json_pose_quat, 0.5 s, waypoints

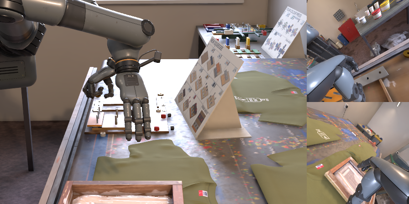R 320 -479 192, 0 1 -100, -17 -99 -1, 96, tips 17 -13 122, 29 106 123, 6 107 125, -18 107 121. L 398 183 55, 0 0 -100, 99 -17 0, 21, tips 17 -20 107, 26 -72 109, 6 -44 75, -13 -40 67. Base. Camera -84 -1615 657, 35 88 -32, 93 -37 0
{"right": {"position": [0.320, -0.479, 0.192], "rotation": [0.004, -0.997, 0.083, 0.002], "gripper": 0.096, "thumb": [0.017, -0.013, 0.122], "index": [0.029, 0.106, 0.123], "middle": [0.006, 0.107, 0.125], "ring": [-0.018, 0.107, 0.121]}, "left": {"position": [0.398, 0.183, 0.055], "rotation": [0.001, -0.764, -0.645, 0.001], "gripper": 0.021, "thumb": [0.017, -0.020, 0.107], "index": [0.026, -0.072, 0.109], "middle": [0.006, -0.044, 0.075], "ring": [-0.013, -0.040, 0.067]}, "base": [0.000, 0.000, 0.000]}

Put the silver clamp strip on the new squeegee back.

{"right": {"position": [0.320, -0.478, 0.192]}, "left": {"position": [0.400, 0.201, 0.017], "rotation": [0.001, -0.761, -0.648, 0.002], "thumb": [0.017, -0.021, 0.107], "index": [0.026, -0.073, 0.109], "ring": [-0.014, -0.041, 0.066]}}
